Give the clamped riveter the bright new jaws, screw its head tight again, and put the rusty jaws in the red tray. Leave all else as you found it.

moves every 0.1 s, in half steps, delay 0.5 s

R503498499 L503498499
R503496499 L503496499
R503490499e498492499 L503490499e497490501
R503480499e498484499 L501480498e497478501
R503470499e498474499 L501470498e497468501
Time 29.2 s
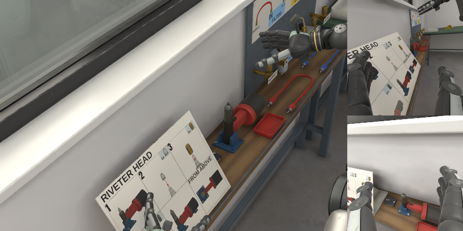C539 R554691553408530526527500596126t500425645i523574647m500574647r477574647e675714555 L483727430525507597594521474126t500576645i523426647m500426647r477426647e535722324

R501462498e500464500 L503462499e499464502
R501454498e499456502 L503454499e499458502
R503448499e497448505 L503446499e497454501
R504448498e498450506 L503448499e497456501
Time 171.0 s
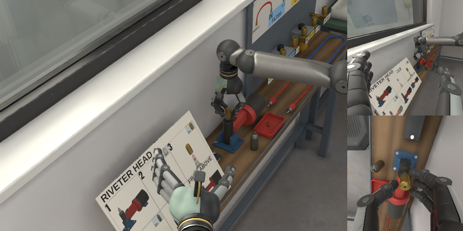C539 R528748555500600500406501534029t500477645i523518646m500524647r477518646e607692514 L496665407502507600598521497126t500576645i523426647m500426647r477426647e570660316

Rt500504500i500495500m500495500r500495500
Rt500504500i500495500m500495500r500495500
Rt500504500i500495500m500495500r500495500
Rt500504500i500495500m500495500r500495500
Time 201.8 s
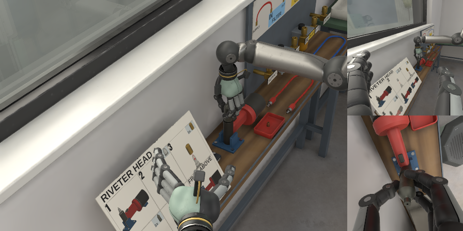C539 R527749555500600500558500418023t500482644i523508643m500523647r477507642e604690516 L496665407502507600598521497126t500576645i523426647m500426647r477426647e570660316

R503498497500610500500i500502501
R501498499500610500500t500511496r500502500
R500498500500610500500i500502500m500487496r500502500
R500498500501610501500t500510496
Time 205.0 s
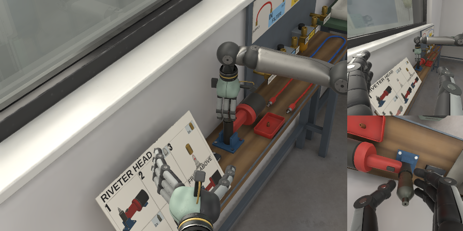C539 R528749554500600501483501401035t500473645i523525647m500526647r477525647e608692514 L496665407502507600598521497126t500576645i523426647m500426647r477426647e570660316

R503498500500390500500t500501500i500498500m500498500r500498500
R503498500499392499500t500504500i500495500m500494500r500495500
R503498500499400499500
R503498500500440500500t500504500i500495500m500494500r500495500
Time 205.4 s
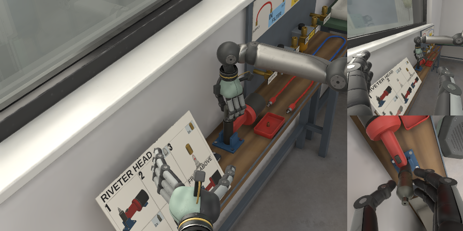C539 R527749554500600501553501415035t500473645i523525647m500526647r477525647e606690515 L496665407502507600598521497126t500576645i523426647m500426647r477426647e570660316

Rt500504500i500495500m500495499r500495500
R503498500499498501500t500504500m500499499
Rt500503499i500499499m500496499r500499499
R503498500500508500500t500513495i500495498m500491497r500495498
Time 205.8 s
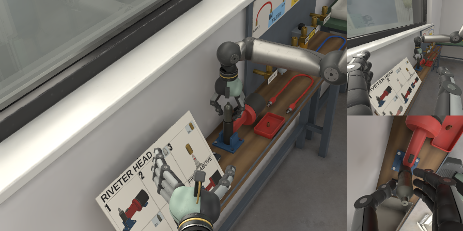C539 R527749554500600500600500492030t500474645i523523647m500522647r477522647e602687520 L496665407502507600598521497126t500576645i523426647m500426647r477426647e570660316

R503498500500546500500t500522490i500490496m500486495r500490496
R503498500500586500500t500524489i500489496m500484494r500489496
R504498502500606500500i500491497m500482494r500491497
R507498502500610500500t500521491m500480494
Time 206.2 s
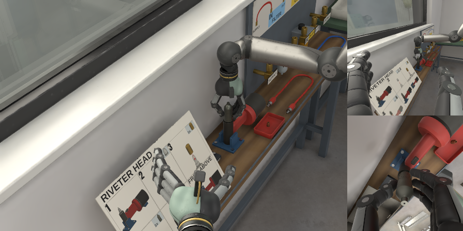C539 R528749554500600500600500510025t500477645i523518646m500520647r477517646e601685522 L496665407502507600598521497126t500576645i523426647m500426647r477426647e570660316

R507498499500608500500i500498500
R507498499500608500500t500519492
R507498499500610500500t500517493i500501501m500481494r500501501
R506498497501610501500t500515494i500502501m500482494r500503501
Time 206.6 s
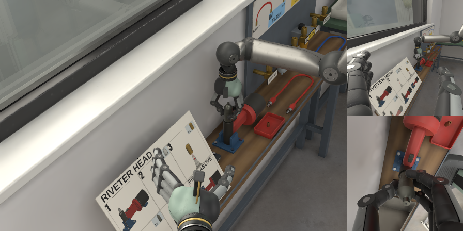C539 R527749554500600500594500466022t500481643i523508643m500521647r477508643e602687520 L495665407502507600598521497126t500576645i523426647m500426647r477426647e570660316

R506498497501610501500t500514495i500503501m500483495r500503502
R504498499500610500500t500513495i500503501r500503501
R504498499500608500500t500512496i500503501m500484495r500503501
R504498499500610500500t500511496m500485495
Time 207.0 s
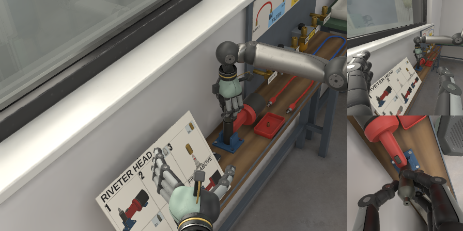C539 R527749555501600500539499408022t500482643i523505642m500521647r477505642e605690516 L496665407502507600598521497126t500576645i523426647m500426647r477426647e570660316

R503498500500610500500
R503500500500608500500t500512496m500484495
R503498500501608501500r500499500
R503498500500608500500
